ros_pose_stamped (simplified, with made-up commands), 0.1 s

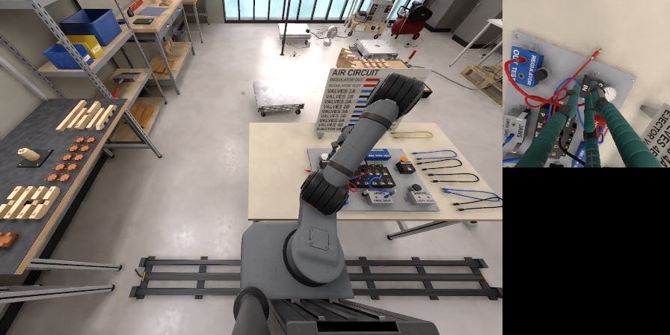R 517 -257 125, 4 10 -99, 46 88 11, 24. Base. Head 0 57. Camera 10 169 841, 54 0 -84, 0 -100 0
pose: {position: {x: 0.5168, y: -0.2568, z: 0.1246}, orientation: {x: 0.237, y: 0.970, z: 0.053, w: 0.010}}
gripper: {position: 0.0244}
base: {forward: 0.0000, left: 0.0000, turn_left: 0.000}
head: {pan: -0.002, tilt: 0.998}

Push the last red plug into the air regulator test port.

pose: {position: {x: 0.5170, y: -0.2568, z: 0.0888}, orientation: {x: 0.236, y: 0.970, z: 0.052, w: 0.010}}
base: {forward: 0.0000, left: 0.0001, turn_left: 0.000}
